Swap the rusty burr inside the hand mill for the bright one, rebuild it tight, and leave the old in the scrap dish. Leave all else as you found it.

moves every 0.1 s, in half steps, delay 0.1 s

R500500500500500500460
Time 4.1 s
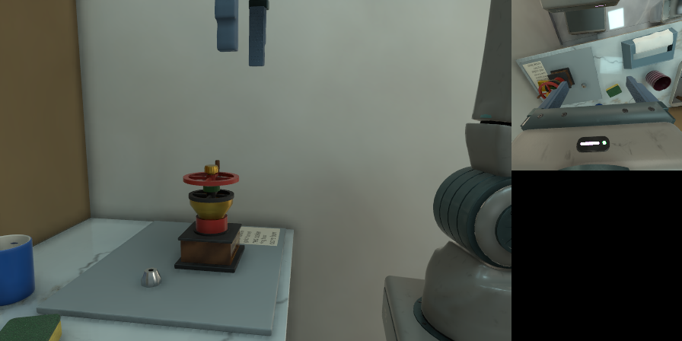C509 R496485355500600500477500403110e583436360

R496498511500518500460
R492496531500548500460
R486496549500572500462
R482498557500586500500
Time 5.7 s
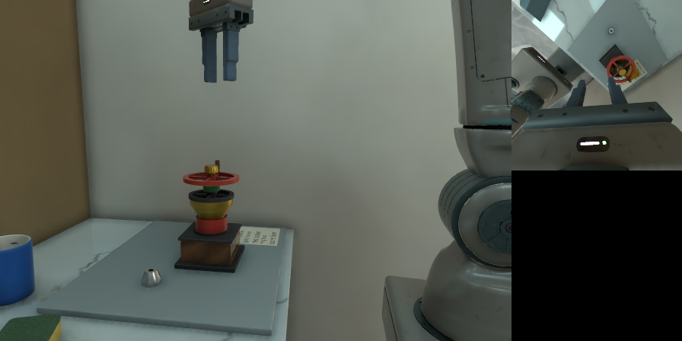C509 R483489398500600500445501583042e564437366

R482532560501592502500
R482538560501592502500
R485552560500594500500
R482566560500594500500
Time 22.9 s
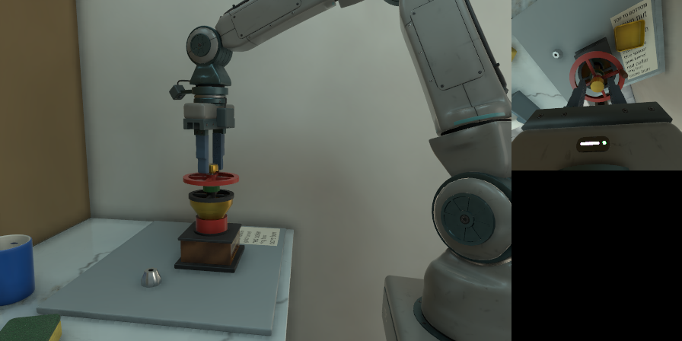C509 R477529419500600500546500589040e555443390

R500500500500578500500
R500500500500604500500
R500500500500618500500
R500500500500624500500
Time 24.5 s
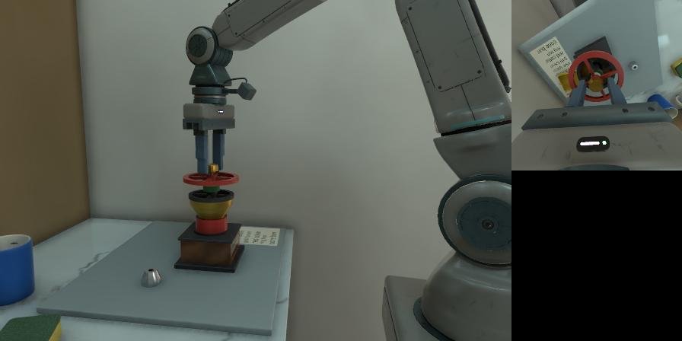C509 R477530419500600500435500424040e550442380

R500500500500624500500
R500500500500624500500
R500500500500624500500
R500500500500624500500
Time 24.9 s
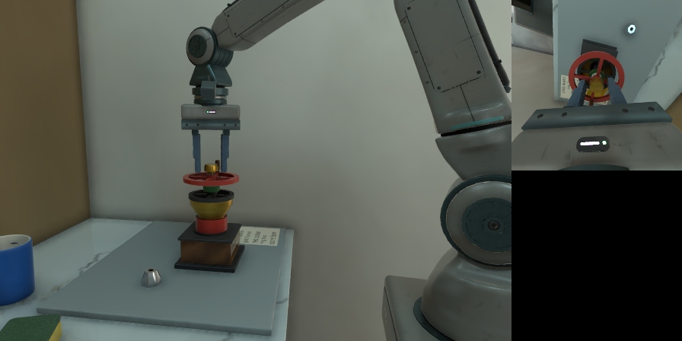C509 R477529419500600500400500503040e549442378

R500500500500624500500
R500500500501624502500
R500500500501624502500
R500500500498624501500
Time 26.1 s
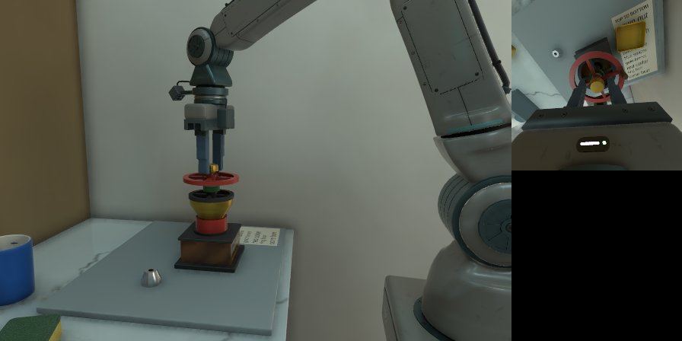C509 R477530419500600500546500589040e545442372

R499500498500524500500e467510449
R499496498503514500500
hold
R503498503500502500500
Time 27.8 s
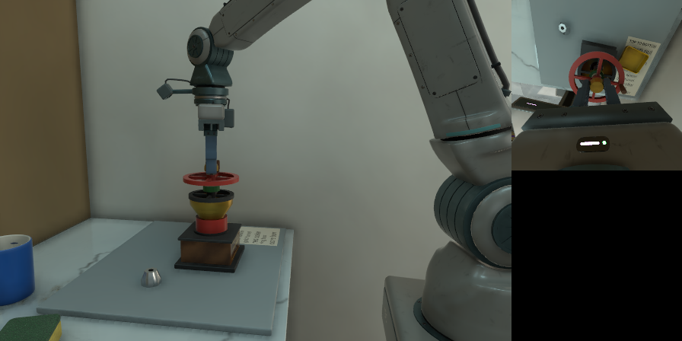C509 R477530419500600500463500593027e543443370

R500500500500376500500
R500500500500374500500
R500500500502374499500
R500500500502376499500
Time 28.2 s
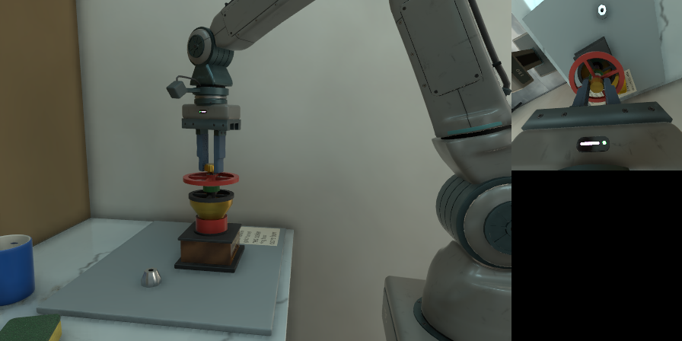C509 R477530419500600500404500529027e545442372

R500500500500376500500
R499500498500376500500
R499500498500376500500
R499500498500376500500
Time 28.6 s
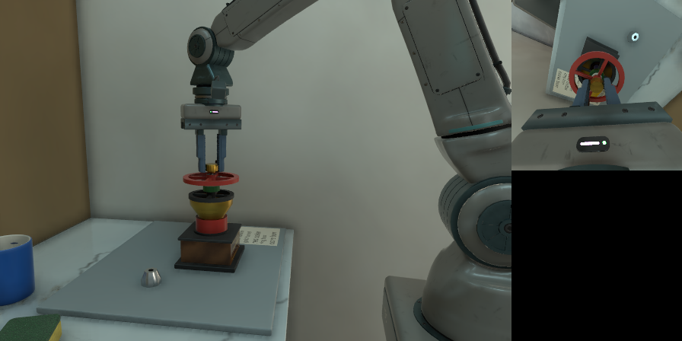C509 R477529419500600500417500444027e547442374

R499500498502376499500
R499500498502374499500
R499500498502374499500
R499500498502376499500
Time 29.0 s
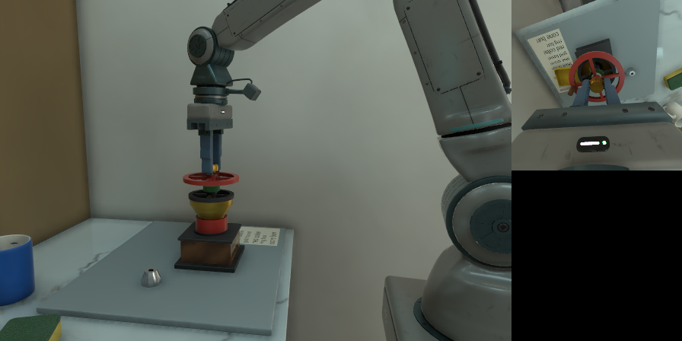C509 R477529419500600500492500400027e548442376

R499500498502376499500
R499500498500376500500
R499500498500376500500
R499500498500376500500
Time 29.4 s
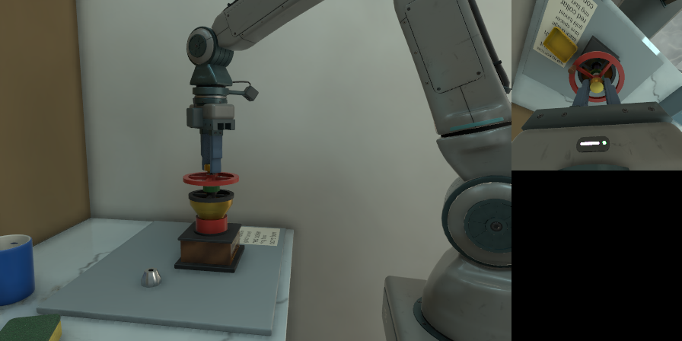C509 R477529419500600500573500431027e549442379

R499500498500374500500
R499500498500374500500
R499500498500376500500
R500500497500376500500
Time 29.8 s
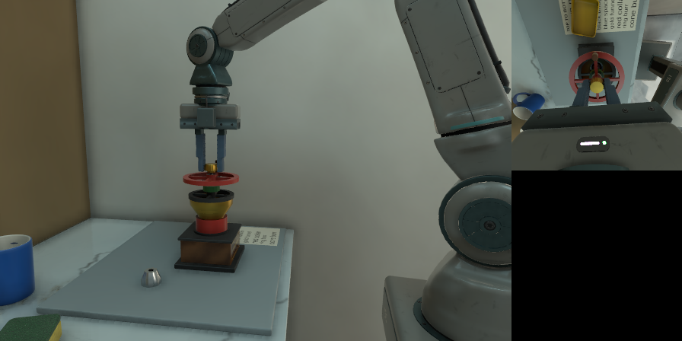C509 R477529419500600500599500514027e550442381

R500500497500382500500
R500500497500414500500
R500500497500450500500
R500500497500470500500
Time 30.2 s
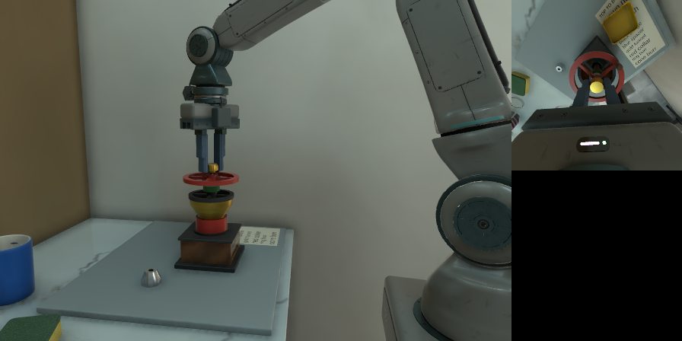C509 R477529419500600500566500575027e551442382

R500500497500474500500
R500502497500474500500e515502530
R500502497500474500500e525508555
R500500497500480500500e524508550
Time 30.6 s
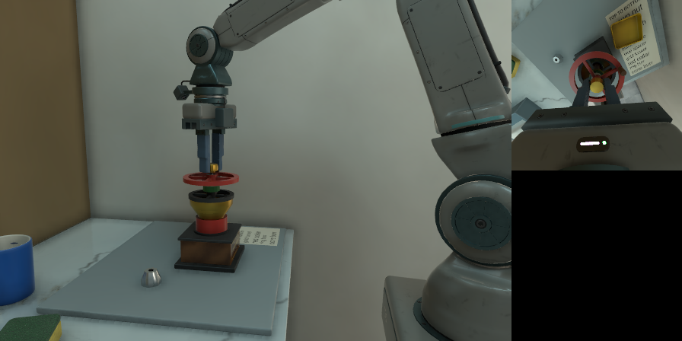C509 R477529419500600500550500587027e554443388

hold
hold
hold
R500500497500500500513
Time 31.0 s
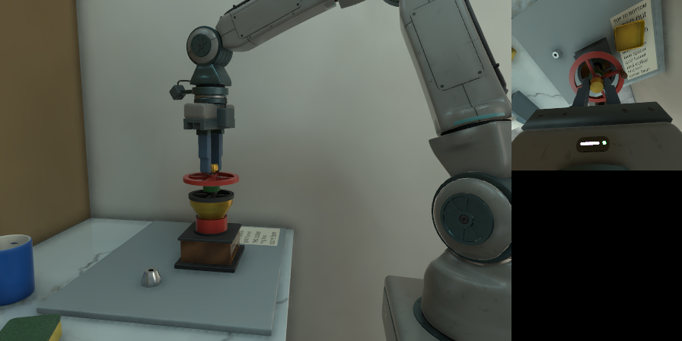C509 R477529419500600500544500590027e555443391

hold
hold
hold
R501500502500520500500
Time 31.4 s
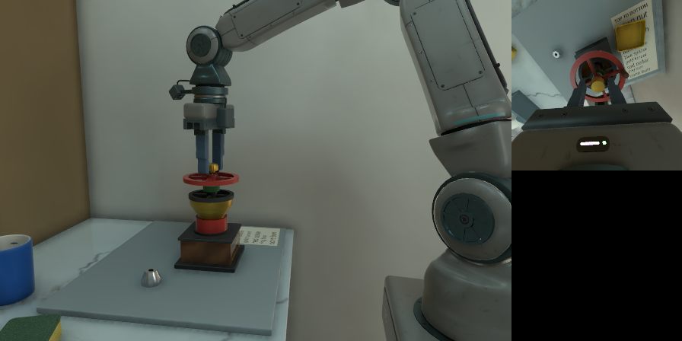C509 R476529419500600500543500590040e555443390

R501500502500552500500
R500500500500584500500
R500500500498608501500
R500498500500620500500
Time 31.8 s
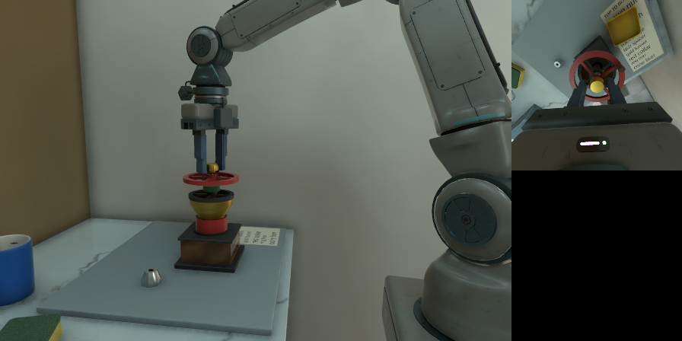C509 R477529419500600500570500571040e555443389

R500500500500624500500
R498500501500624500500
R500500500500624500500
R500498500500624500500
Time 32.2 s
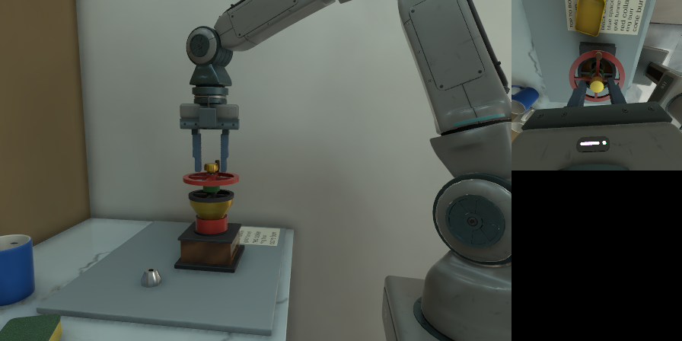C509 R477529419500600500598500480040e553442385

R500500500500624500500
R500500500500624500500
R500500500500624500500
R500500500500624500500
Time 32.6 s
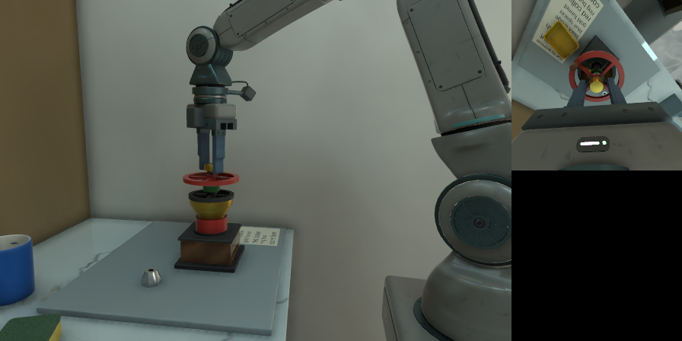C509 R477529419500600500546500411040e551442382

R500500500500624500500
R500500500500624500500
R500500500500624500500
R500500500500624500500
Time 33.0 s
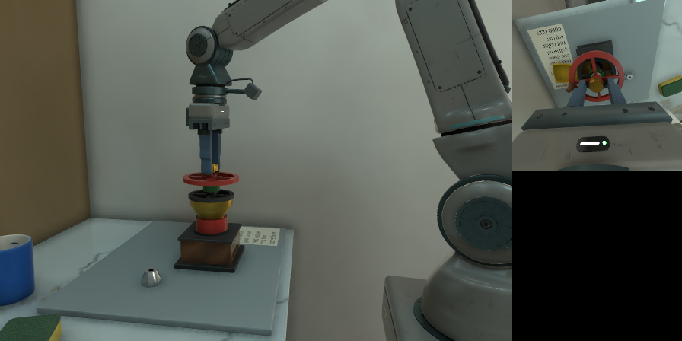C509 R477529419500600500460500408040e550442380

R501500502500626500500
R500500500501626502500
R500500500501624502500e499500496
R500500500498624501500
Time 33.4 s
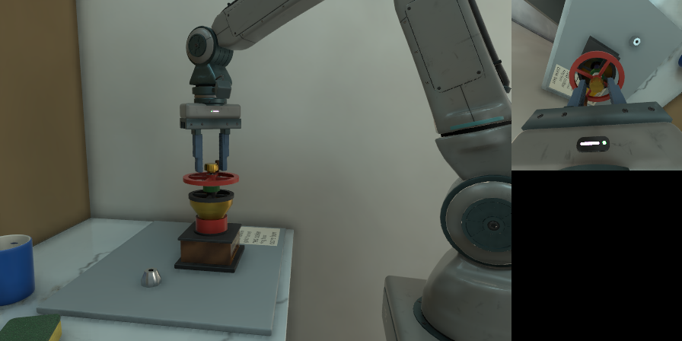C509 R477529419500600500403500474040e549442378

R500500503498624501500
R500500500500624500500
R499500498500624500500
R500500500500624500500
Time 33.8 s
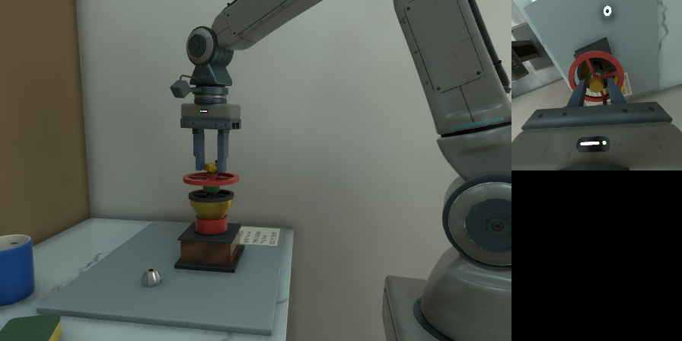C509 R476529419500600500413500550040e548442377

R501500502500624500500
R500500500500624500500
R500500500500624500500
R500500500500604500500
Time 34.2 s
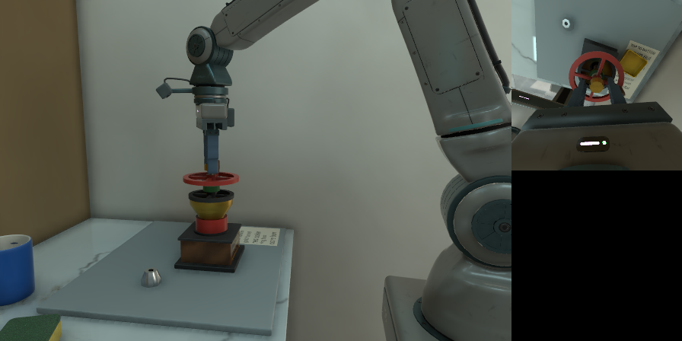C509 R477529419500600500495500600040e546442374

R500500500501566502500
R500500500501538502500
R501498502500528500500
R500500500499526498500e484502482
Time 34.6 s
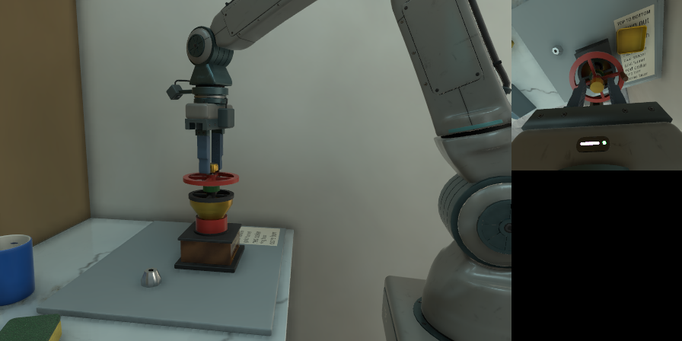C509 R477529419500600500540500592040e546442373

R500502500500526500500e471506459
R497500497500522500500e467510449
R499498498500514500500
hold
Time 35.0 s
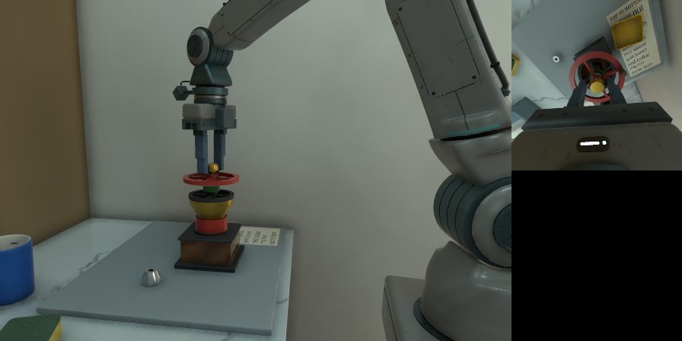C509 R476529419500600500555500583040e540444366

hold
hold
R502500499500500500460
hold
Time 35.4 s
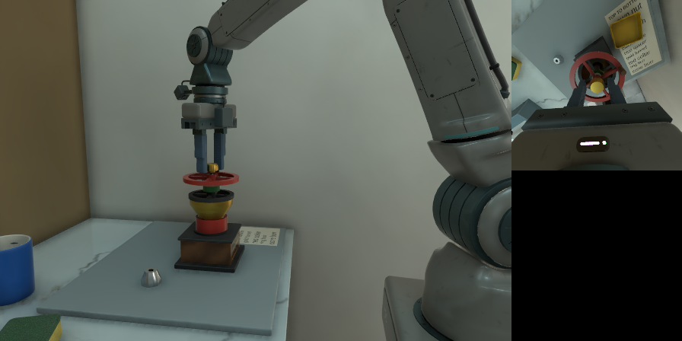C509 R476529419500600500556500583040e541444366

hold
hold
R500500500500492500500
R500500500500462500500
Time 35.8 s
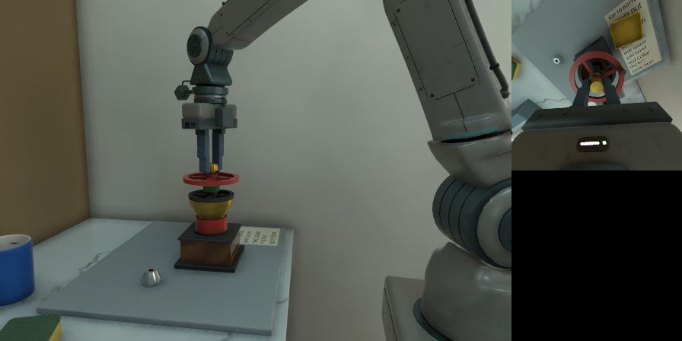C509 R477529419500600500556500583027e541444366

R500500500500428500500
R500500500500400500500
R500500500500384500500
R500500500500378500500
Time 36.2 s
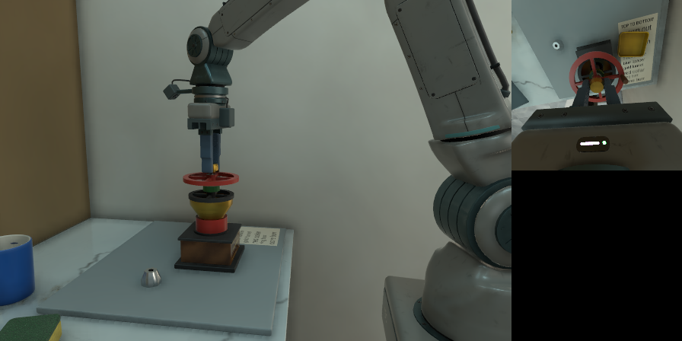C509 R477529419500600500504500600027e542443368

R500500500500376500500
R500500500500376500500
R500500500500376500500
R500500500500376500500
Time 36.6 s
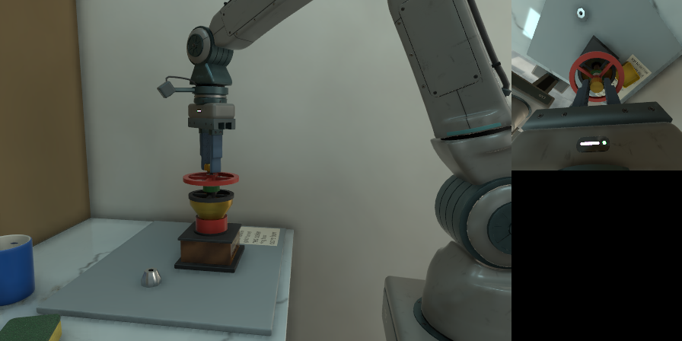C509 R477529419500600500433500574027e544443370

R500500500500376500500
R500500500500374500500
R498500501500374500500
R498500501500376500500
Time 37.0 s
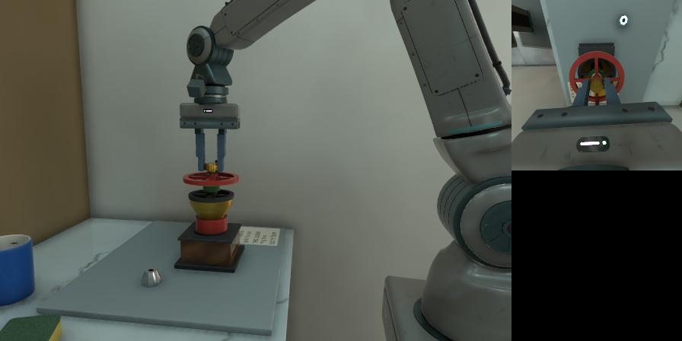C509 R477529419500600500402500482027e546442373

R498500501501376502500
R498500501501376502500
R497500500500376500500
R497500500500376500500
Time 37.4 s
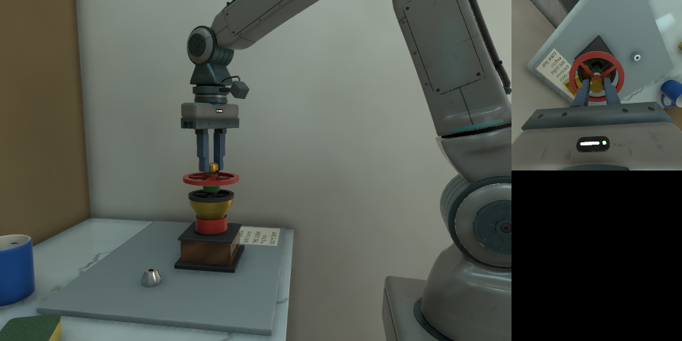C509 R477529419500600500452500412027e547442376

R497500500500374500500
R497500500500374500500
R499500498500376500500
R499500498500376500500
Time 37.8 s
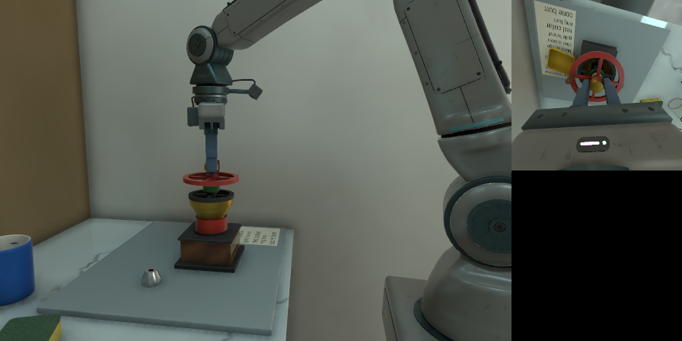C509 R477529419500600500538500408027e549442378

R499500498500376500500
R499500498500376500500
R499500498500376500500
R499500498500374500500
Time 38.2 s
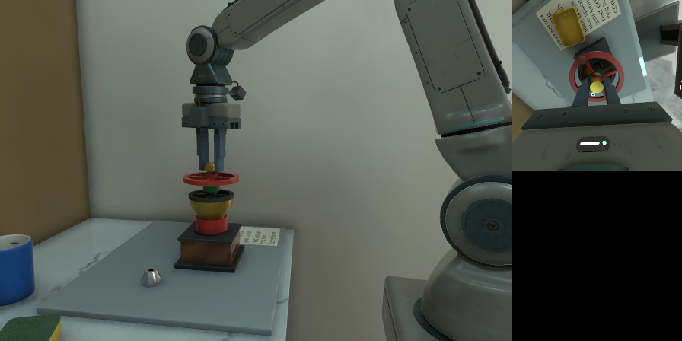C509 R477529419500600500596500472027e550442380

R499500498500374500500
R499500498500376500500
R500500497500384500500
R500500497500418500500
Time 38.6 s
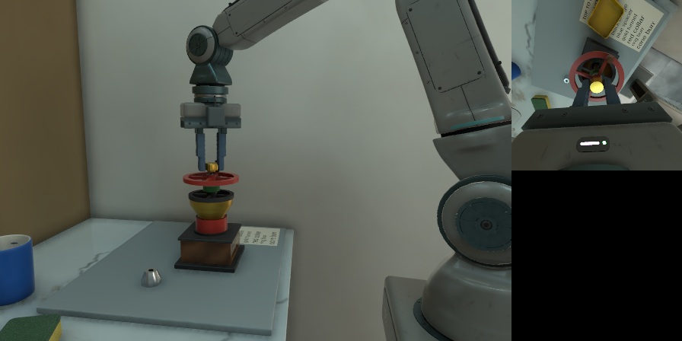C509 R477529419500600500582500557027e551442382

R499500498500454500500
R500500500500472500500
R502500499500474500500e506500510
R502502499500474500500e517502533
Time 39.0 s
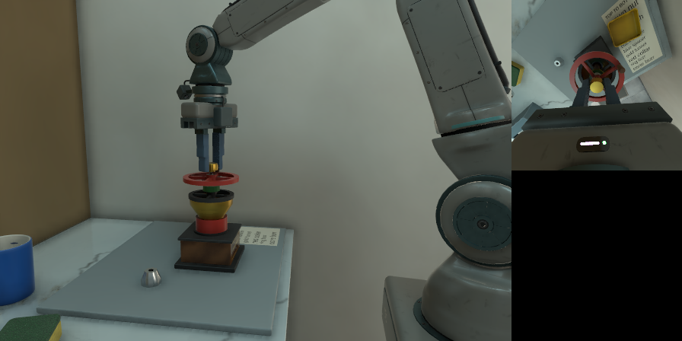C509 R476529419500600500558500582027e552442383

R502502499500474500500e525508552
R500498500498482501500e523508546
R500494500498492501500
R499492498500498500500
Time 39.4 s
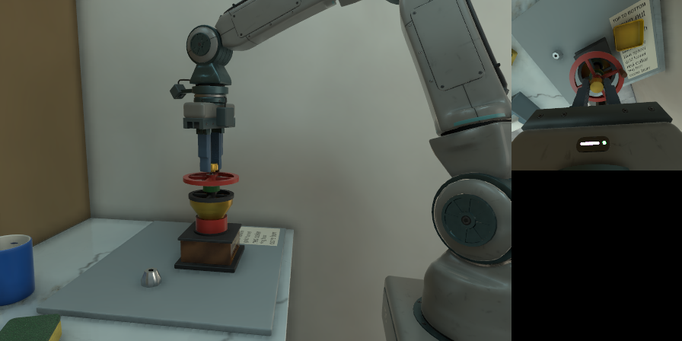C509 R476529419500600500544500590027e556443391

hold
hold
R500496500
R500474500
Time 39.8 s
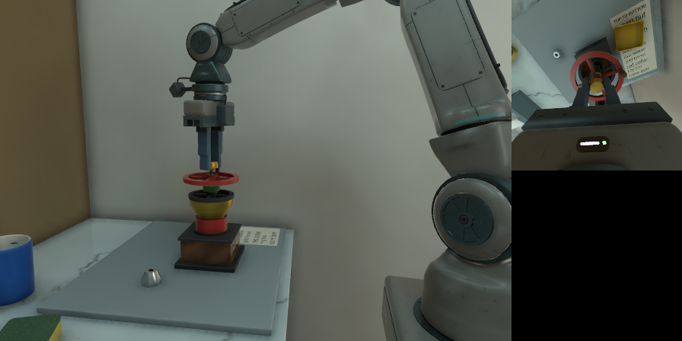C509 R476528419500600500544500590027e556443390

R495448494500502500500
R472440476500514500500e493502498
R444448456500524500500
R418476441499534498500
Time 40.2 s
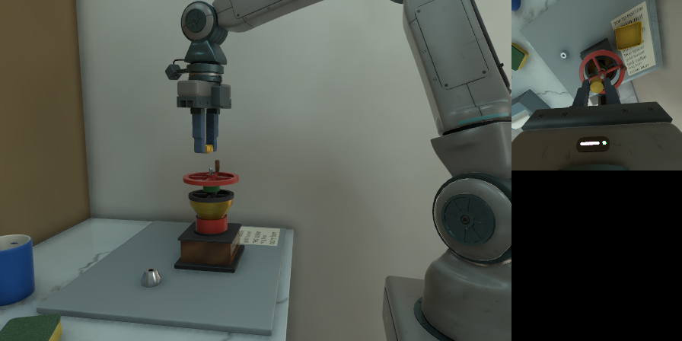C509 R471517414500600500552500586027e554444390

R404500430500540500500
R400522425500542500500
R402536428500542500500
R411556432500538500500
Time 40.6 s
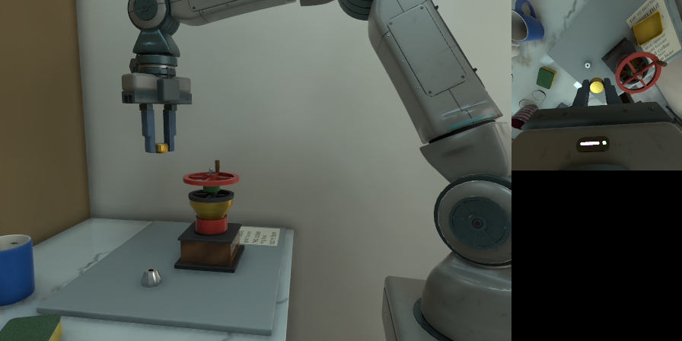C509 R451520399501600500574499567027e537450391

R418574441501534502500
R435594451500528503500
R451606463500522503500
R469618476500514500500
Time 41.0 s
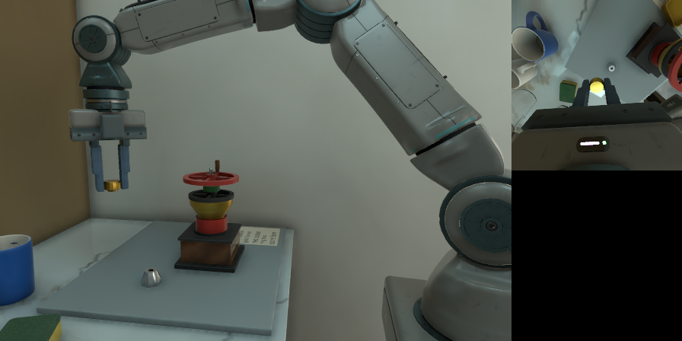C509 R437539388500600500586500550027e522460390

R481624487500508500500
R492626496
R498620501
R503598500
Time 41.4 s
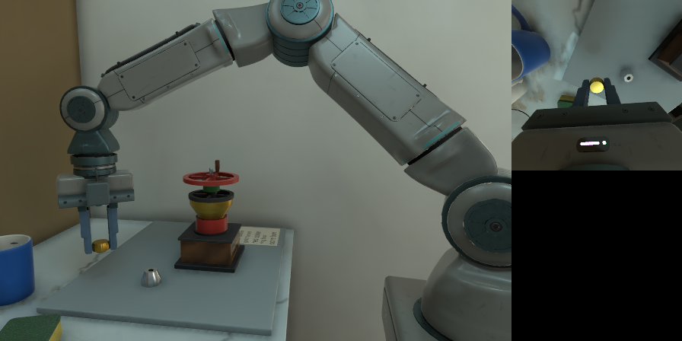C509 R434561387501600500588499547027e515466392

R502572499501500502500
R500544500
R500526500
hold
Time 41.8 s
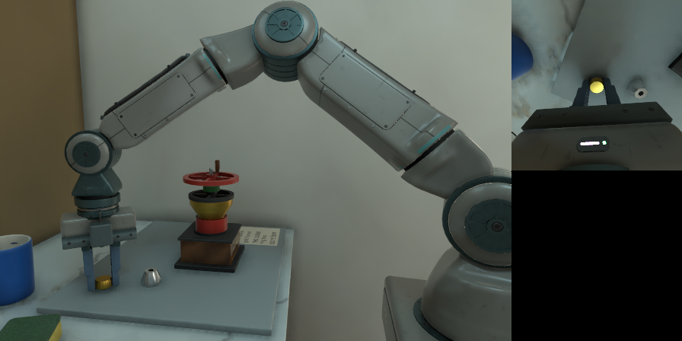C509 R434575387500600500588500547027e510472393

R501508502
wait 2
R500506500
R500504500500500500513
hold
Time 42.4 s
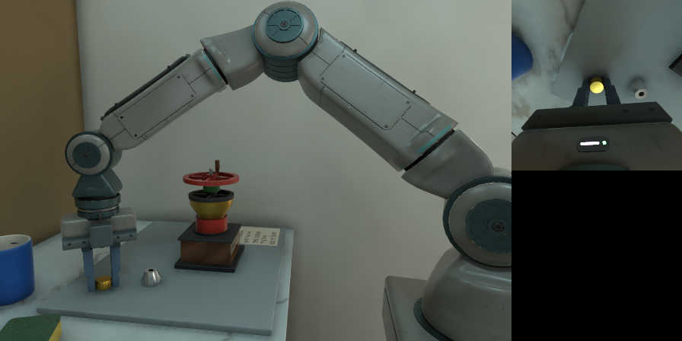C509 R434575387500600500588500547036e510472393

R500502500
hold
R500496500
R500472500
R501440502
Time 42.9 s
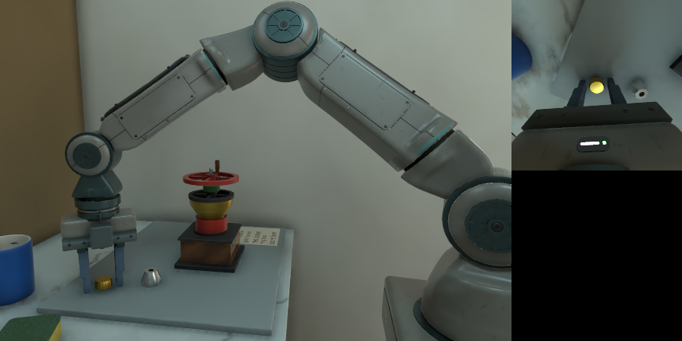C509 R434574386500600500588500547040e511471393

R507404505
R512384508
R520374514499498498500
R531374521499496498504
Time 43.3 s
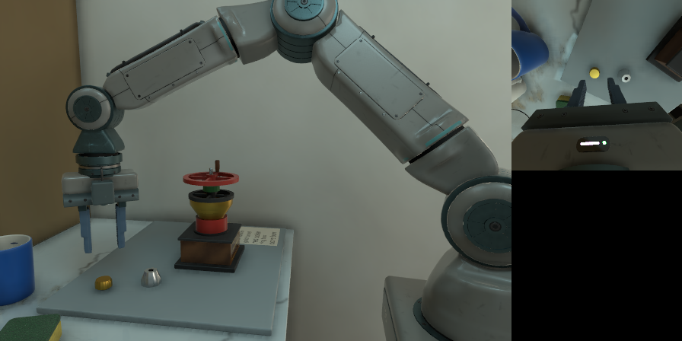C509 R437551388500600500588500547040e520462392

R544380533500494500500
R557390543500494500500
R572406554500492500500
R581422562499490498500
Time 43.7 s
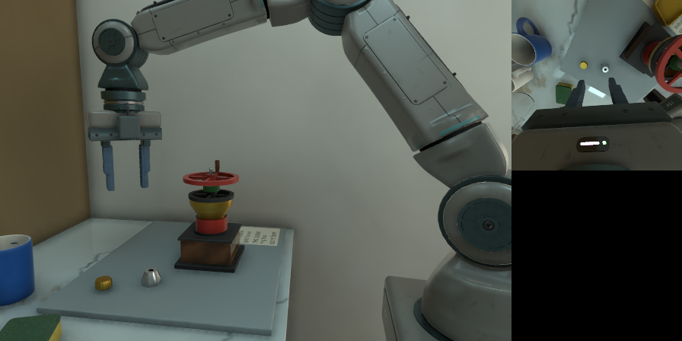C509 R448528397499600500586500552044e534452391

R592440569499488498500
R599458574499488498500
R599476574502488499500
R591490567502490499500
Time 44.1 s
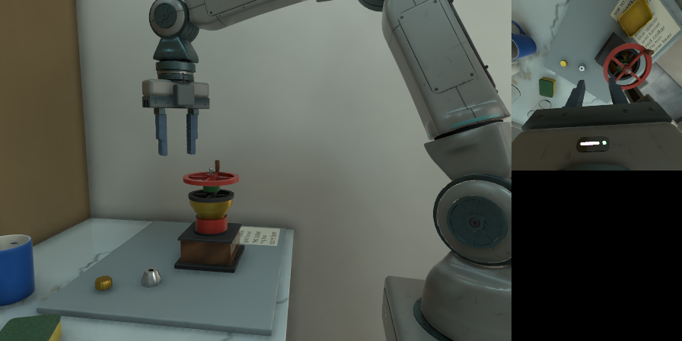C509 R468519412500600500581500559044e551444388

R564510548500492500500
R535526528
R512524511
R503514503
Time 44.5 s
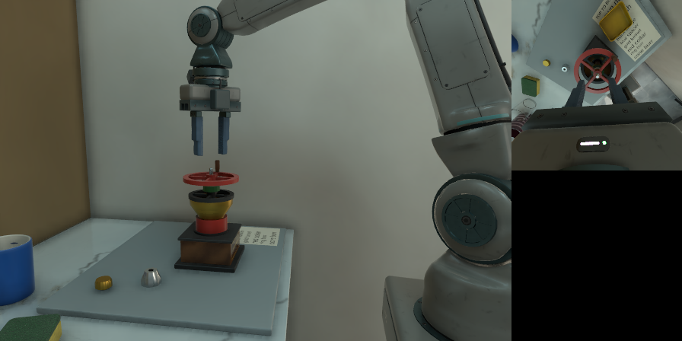C509 R477522419499600500579501562044e556442387

hold
hold
hold
R500518500
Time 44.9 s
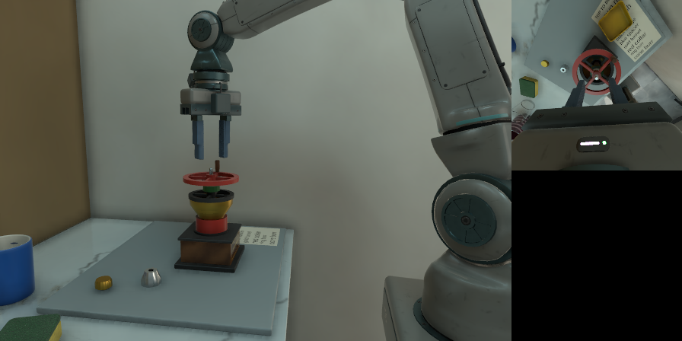C509 R477523419500600500579500562044e556442387

R498538501
R498548501
R498544501
R500530500
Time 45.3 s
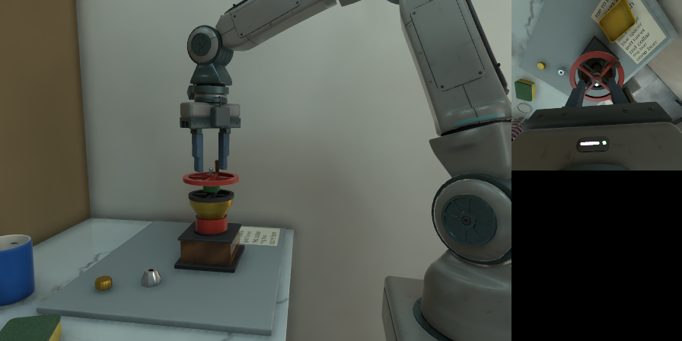C509 R477531419500600500579500562044e554443390

R500516500
R500508500
hold
hold
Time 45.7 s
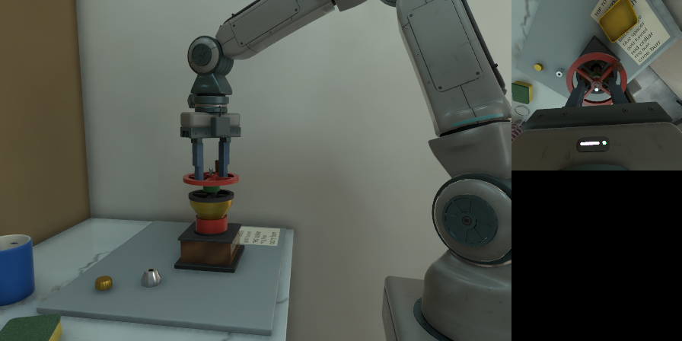C509 R477534419500600500579500561044e554444390

R500500500502500499460
R500498500502500499460
R500500500500500500471
hold
